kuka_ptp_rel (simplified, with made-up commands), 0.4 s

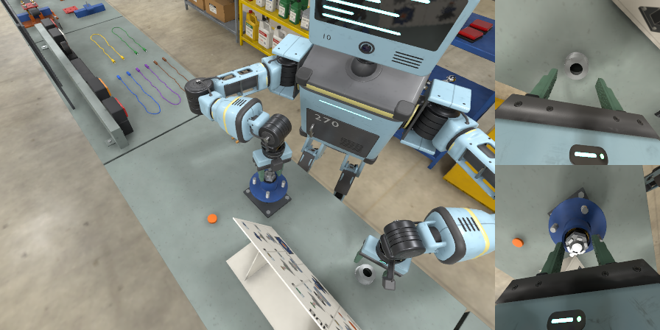R joints 112 37 -80 123 93 -98 -147, 391 -125 144, 1 0 -100, -80 60 0, 52. L joints 120 53 -103 109 -89 81 -125, 475 267 73, 0 1 -100, -2 -100 -1, 73. Torso joints 436. Base. Camera 870 84 882, -51 -32 -80, -53 85 0

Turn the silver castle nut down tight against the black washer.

R: PTP_REL {A1 -0.04, A2 -0.01, A3 0.06, A4 -0.07, A5 0.05, A6 -0.02, A7 -0.48}
R: GRIP(12.2)
L: PTP_REL {A1 -0.01, A2 0.05, A3 -0.01, A4 0.01, A5 -0.01, A6 -0.02, A7 -0.04}
